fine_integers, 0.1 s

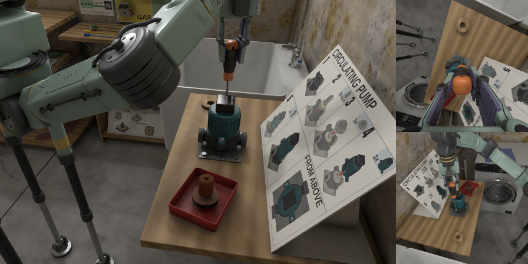R 594 298 243, 0 0 -100, 80 59 0, 31. Base. Camera 790 -364 511, -31 74 -60, 92 40 2
59403,29785,24269,14156,28034,19,3102,0,0,0

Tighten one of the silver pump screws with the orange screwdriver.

59396,29786,24337,6348,30761,24,2151,-3,-5,0
